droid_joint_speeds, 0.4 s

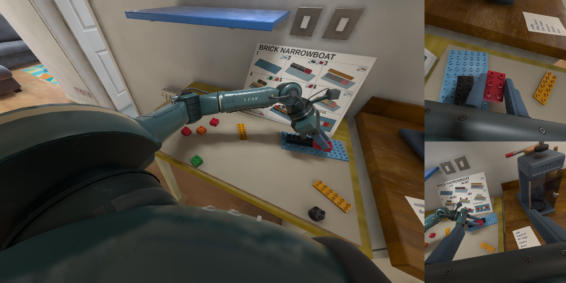R joints 48 75 18 139 -86 86 39, 346 -274 388, 87 33 -38, 34 -94 -5, 110. L joints 69 27 -68 81 -84 53 -34, 569 -15 85, 19 -76 -62, -97 -25 1, 30. Torso joints 356. Base. Head 41 47. Camera 89 53 424, 51 45 -73, 66 -75 0

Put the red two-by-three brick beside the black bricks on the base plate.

[0.00, 0.00, 0.00, 0.00, 0.00, 0.00, 0.00, 0.00, 0.09, -0.47, -0.08, -0.73, -0.21, -0.22, 0.15, 1.00, 0.000, 0.000, 0.000, 0.000, 0.00, 0.00]
